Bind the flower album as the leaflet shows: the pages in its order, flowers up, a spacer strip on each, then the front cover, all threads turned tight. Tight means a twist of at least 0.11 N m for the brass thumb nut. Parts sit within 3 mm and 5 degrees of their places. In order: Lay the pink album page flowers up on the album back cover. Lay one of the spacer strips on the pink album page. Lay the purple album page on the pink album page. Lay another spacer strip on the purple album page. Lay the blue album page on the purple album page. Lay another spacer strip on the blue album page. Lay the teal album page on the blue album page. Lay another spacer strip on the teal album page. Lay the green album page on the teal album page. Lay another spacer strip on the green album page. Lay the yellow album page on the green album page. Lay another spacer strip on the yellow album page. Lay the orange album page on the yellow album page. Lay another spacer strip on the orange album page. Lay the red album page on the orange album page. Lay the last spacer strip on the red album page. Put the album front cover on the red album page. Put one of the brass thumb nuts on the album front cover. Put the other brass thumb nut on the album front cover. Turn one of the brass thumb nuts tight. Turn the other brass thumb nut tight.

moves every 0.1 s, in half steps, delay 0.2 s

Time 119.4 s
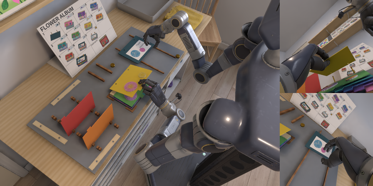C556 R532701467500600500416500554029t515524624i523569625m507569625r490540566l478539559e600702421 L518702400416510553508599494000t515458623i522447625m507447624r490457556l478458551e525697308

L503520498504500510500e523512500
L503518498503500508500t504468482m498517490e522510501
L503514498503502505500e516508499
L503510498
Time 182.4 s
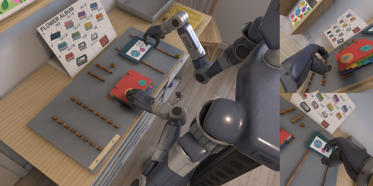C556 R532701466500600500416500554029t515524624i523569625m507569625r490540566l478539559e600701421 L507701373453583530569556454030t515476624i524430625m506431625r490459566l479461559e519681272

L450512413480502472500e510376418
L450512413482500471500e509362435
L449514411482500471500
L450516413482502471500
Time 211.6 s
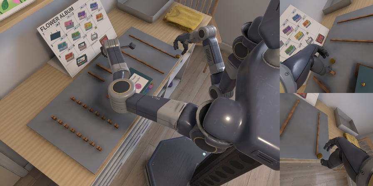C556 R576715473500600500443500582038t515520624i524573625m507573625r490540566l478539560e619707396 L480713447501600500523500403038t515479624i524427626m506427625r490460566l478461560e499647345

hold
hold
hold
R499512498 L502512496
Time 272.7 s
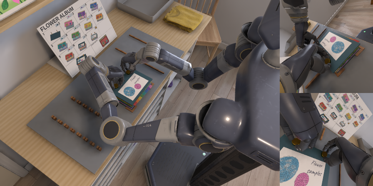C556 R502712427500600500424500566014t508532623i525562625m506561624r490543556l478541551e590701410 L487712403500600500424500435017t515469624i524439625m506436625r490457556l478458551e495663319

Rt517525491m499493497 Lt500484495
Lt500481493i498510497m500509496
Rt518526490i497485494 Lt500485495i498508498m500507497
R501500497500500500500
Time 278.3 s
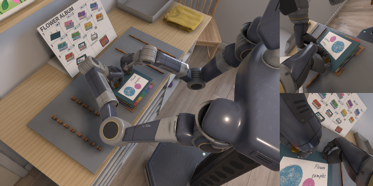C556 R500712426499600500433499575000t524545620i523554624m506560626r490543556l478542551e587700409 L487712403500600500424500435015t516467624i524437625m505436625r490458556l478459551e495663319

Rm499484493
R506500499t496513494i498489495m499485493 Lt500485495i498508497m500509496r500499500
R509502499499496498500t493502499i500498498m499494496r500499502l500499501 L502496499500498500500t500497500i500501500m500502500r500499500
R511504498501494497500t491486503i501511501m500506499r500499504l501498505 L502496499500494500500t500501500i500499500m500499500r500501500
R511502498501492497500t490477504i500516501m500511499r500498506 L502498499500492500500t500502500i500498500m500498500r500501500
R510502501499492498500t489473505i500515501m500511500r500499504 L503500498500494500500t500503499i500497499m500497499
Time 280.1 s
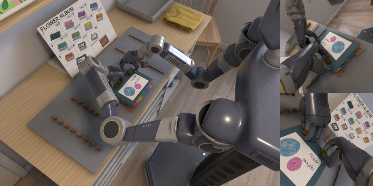C556 R503712427500600500402500521034t515522624i524571625m506572625r490541566l479539560e594702412 L487712403500600500424500435034t515478624i524428626m506428626r490460565l479461559e495663319

hold
Rt500505500i500495500m500495500 Lt500496501i500507500m500506500
hold
Rt500505500i500494500m500495500 Lt500496500i500507499m500506499
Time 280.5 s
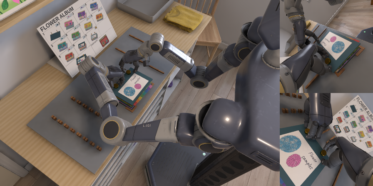C556 R503712428500600500401500516034t515522624i524571625m506571625r490541566l479539560e594702413 L487712403500600500424500435034t515478624i524429626m506428626r490460566l479461560e495663319

Rt500504500i499500500m500495500 Lt500494500i500507500m500506500
Rt500504500m500495500 Li500502500
Rt500504500m500495500 Lt500495500m500499500
Rt500504500m500495500 Lt500496499i499505499m500503499
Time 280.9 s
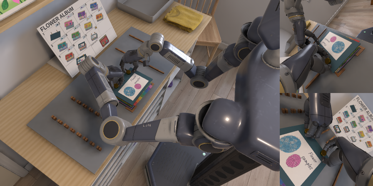C556 R503712428500600500401500516023t515529624i524569626m506564625r490541566l479539560e594702413 L487712403500600500424500435021t515471625i524436626m506435626r490460566l479461560e495663319

Rt500504500m500499500 Lt501485495i498512497m500509496r500499498l500500498
Rt500504500m500500499 Lt502475490i498517494m499515493r500500497
Rt500501500i500498499m500498499 Lt503472488i497518493m499516493r500500497l501500497
Rt501507498i500494499m500493498r500500499l500500499 Lr500500497
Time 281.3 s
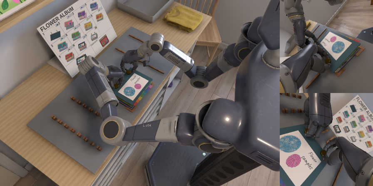C556 R503712428500600500401500516018t515533625i523570626m506562626r490541566l479539560e594702413 L487712403500600500424500435017t515469624i524438626m506436625r490460565l478461559e495663319

Rt502515494i499490497m499490496r500500497l500500497 Li497516494r500500497l501499498
Rt503523491i499486497m499487495l501500497 Lt502472488r500500497l501500498
R502498496t503524490i498485496m499489495r500500497 Lr500500497l500500498
R501498494498506501500t504526488i498483495r500500497l501501497
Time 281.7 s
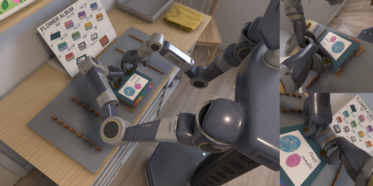C556 R503712428500600500401500516012t515536624i524568625m506557624r490541564l479539558e594702413 L487712403500600500424500435015t516468624i525439626m506437625r490460561l479460556e495663319

R500498496500518500500t504526488i497480494m500499500 Lr500499497l500500498
R500498496500530500500t505526488i497478493r500500497l500500498
R500498496500534500500r500501497l500500498 Ll500499498
R500498496500536500500t506527488i497478493l500500498
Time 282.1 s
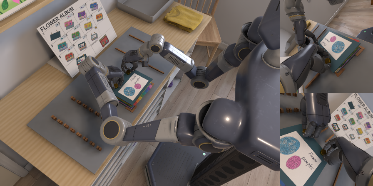C556 R504712428500600500403500526005t513538623i524569626m505549621r490540561l479540555e594702412 L487712403500600500424500435015t516468624i525439626m506437625r490459558l479460553e495663319

R499498494500536500500 Lr499499499l500499499
R497498495500536500500t508526488m500499501r500501498l500501498
R497498495501536502500
R496498493501534502500t510525488m500493496 Lr500498499l500499499
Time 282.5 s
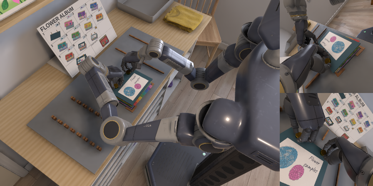C556 R504712428500600500414500551004t511540623i526567626m505550622r490541558l479540553e593702410 L487712403500600500424500435015t516468624i525439626m506437625r490459557l478459552e495663319

R495498492500534500500t511525488r499501499l500501499
R495498492500530500500
hold
Rt508527488i497484495m499493497
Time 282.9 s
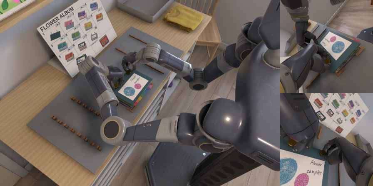C556 R504712428500600500430500572002t510540622i525565625m506549622r490542556l478541551e590701409 L487712403500600500424500435015t516469624i525440626m506438625r490457556l478458551e495663319

hold
hold
R502500499500500500500m501491496
hold
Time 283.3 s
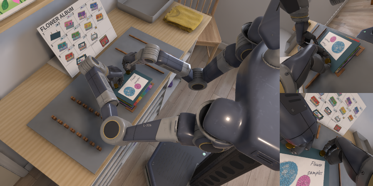C556 R504712428500600500434500575001t509541622i525564625m504550622r490543556l478542551e589701409 L487712403500600500424500435015t516469624i525440626m506438625r490457556l478458551e495663319

Ri497485494m500489494
R498500489t507524488i497485495
hold
R496502486t506521490i498488496m497491495l500500501 Lt500485495i498508497m500507497
R494502483t504503497i499498498m498502499r500499502 Lt500499500i500500501m500501500
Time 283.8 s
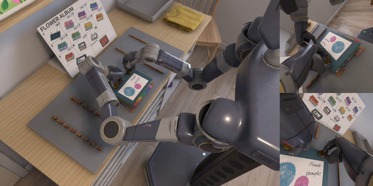C556 R504712429500600501434500575000t512543622i524561625m509552624r490543556l478542551e589700409 L487712403500600500424500435015t516469624i525440626m506438625r490457556l478458551e495663319

R491502482498496501500t503482502i500510500m499516502r500498507l501498505 L501498497t500501500i500498500m500499500
R492502484t504474502i500513500m500520502r500498509l501498508 Lt500502500i500497500m500497500
Rt506472503i500513501m499518502l501498506 Lt500502499i500496499m500496499
Rt507479501i500506500r500499503l500499504 Lt500506500i500491500m500492500r500501502l500501501
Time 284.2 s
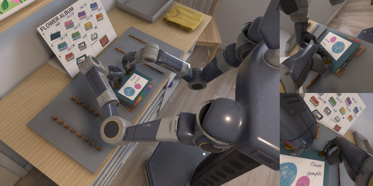C556 R503711428500600500434500575011t510538621i524566625m507562625r490541561l478540554e588700409 L487712403500600500424500435020t516472624i525438626m506437625r490457556l478458551e495663319

Rt501495500i500501500r500500501 Lt500509500i499489500m500488500r500504504l501503503
Rt499503501 Lt500507500m500492500r500501505l500501504
Rm500500499 Lm500497500r500501503l501501503
Rt499504500 Lm501501500r500499504l501501505
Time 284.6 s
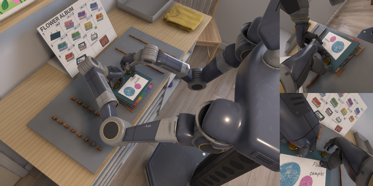C556 R502712427500600500433500574045t516514624i524575625m506575626r490540566l478539560e588700408 L486712403500600500424500435037t516479624i525427626m506426625r490459559l478460553e495663319

L502498499r500500504
Rt500501500 Ll500500504
Lr500500502
R502496499 L503496498
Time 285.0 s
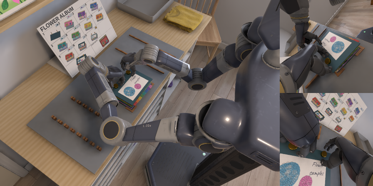C556 R502712427500600500433500574040t515519624i524575625m506575625r490540566l478539560e588700409 L487712403500600500424500435041t515481624i524425626m507425625r490459564l479461559e495663319

R502488499 L503486498r500501501
R502476499 L502474499r500501501
R508468505500496500500 L499466494500492500500
R517466515500486500500 L497466483500482500500
R525470525501478502500 L493474474500472500500
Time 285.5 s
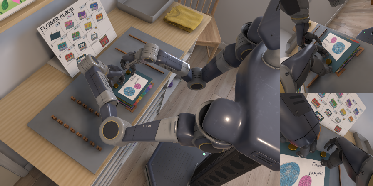C556 R502709427500600500433500574040t515519624i524575625m506575625r490540566l478539560e587700409 L487709403500600500424500435041t515481624i524425626m507425625r490460566l478461560e495662319

R531478530500472500500 L492484468500466500500
R534484535500468500500 L490488466500464500500e503508444
R535486537500466500500 L488490465500464500500
R536488534500466500500 L488490465500464500500
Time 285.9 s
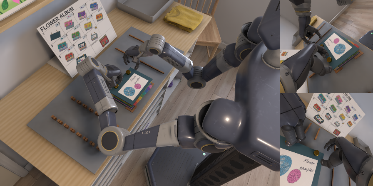C556 R507703432500600500422500563040t515519624i524575625m506575625r490540566l478539560e589700411 L485703398500600500438500422041t515481624i524425626m507425625r490460566l478461560e495663309

R534486535500466500500 L489490467500464500500
R534486535500466500500 L490490466498464501500
R535486537500468500500 L489490464498464501500
R535486537500468500500 L488490465500464500500e512502455
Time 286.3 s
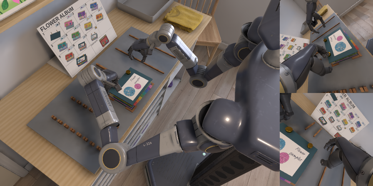C556 R514701440500600500409500541040t515519624i524575625m506575625r490540566l478539560e593701414 L482701390500600500462500407041t515481624i524425626m507425625r490460566l478461560e497665297

R536486534500466500500 L489490467500462500500
R533488534500468500500 L488488465500462500500
R529490531500472500500 L489490464500464500500
R525490525500478500500 L489490467500464500500
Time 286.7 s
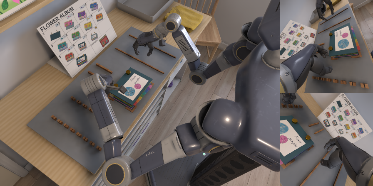C556 R521698448500600500401500516040t515519624i524575625m506575625r490540566l478539560e594700419 L479699382500600500490500400041t515481624i524425626m507425625r490460566l478461560e500667286

R520494516500484500500 L489490467500464500500
R511496510500490500500 L489490467500466500500
L490490469500468500500
L493490474498474501500e507494481
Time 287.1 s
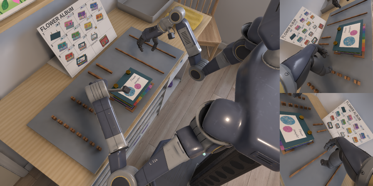C556 R526696453500600500400500498040t515519624i524575625m506575625r490540566l478539560e594699423 L476697375500600500518500402041t515481624i524425626m507425625r490460566l478461560e504668279

L496494482498482501500
L498496489500488500500
hold
hold
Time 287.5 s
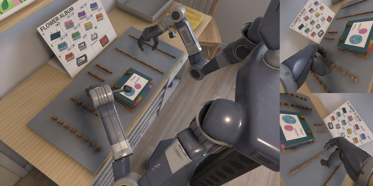C556 R527696454500600500400500497040t515519624i524575625m506575625r490540566l478539560e594699424 L474696369500600500538500407041t515481624i524425626m507425625r490460566l478461560e507668274

hold
hold
hold
L503500501
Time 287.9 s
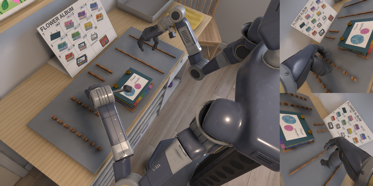C556 R527696454500600500400500497040t515519624i524575625m506575625r490540566l478539560e594699424 L473696369500600500540500408041t515481624i524425626m507425625r490460566l478461560e507669274

hold
hold
L503498501
hold
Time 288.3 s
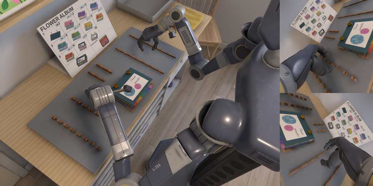C556 R527696454500600500400500497040t515519624i524575625m506575625r490540566l478539560e594699424 L473696369500600500540500408041t515481624i524425626m507425625r490460566l478461560e507669274

done
